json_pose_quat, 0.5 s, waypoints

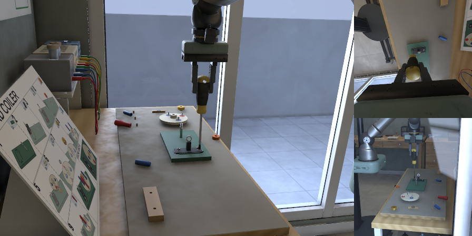R 451 -289 211, 0 0 -100, 100 -7 0, 32. Base. Camera 702 558 429, -20 -92 -32, -98 20 3
{"arm": {"position": [0.451, -0.289, 0.211], "rotation": [0.001, 0.733, 0.681, -0.001], "gripper": 0.032}, "base": [0.000, 0.000, 0.000]}

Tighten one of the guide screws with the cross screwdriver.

{"arm": {"position": [0.450, -0.289, 0.206], "rotation": [0.002, 0.604, 0.797, -0.001], "gripper": 0.023}}
